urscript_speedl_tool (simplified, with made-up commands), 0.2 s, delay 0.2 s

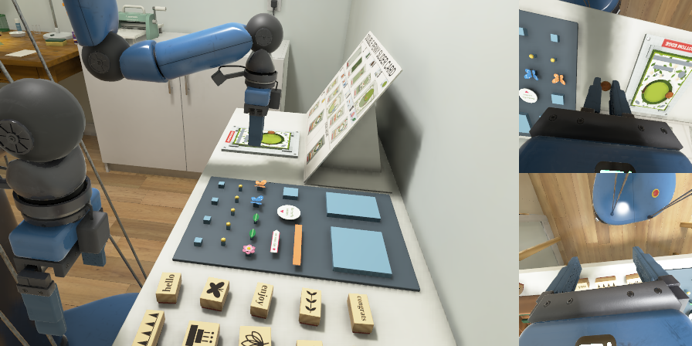R -215 357 304, -8 100 1, 6 0 100, 94. L 5 349 735, -4 100 -1, 13 1 99, 19. Base. Camera 1226, 2 52 86, 100 -4 0

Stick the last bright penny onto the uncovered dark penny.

right: speedl(in_tool([0.000, 0.000, 0.000, 0.00, 0.00, 0.00]), a=5)
right: rq_move(0)
left: speedl(in_tool([-0.042, 0.174, 0.071, -0.02, -0.04, 0.00]), a=5)
left: rq_move(220)
set_base([0.000, 0.000, 0.00])
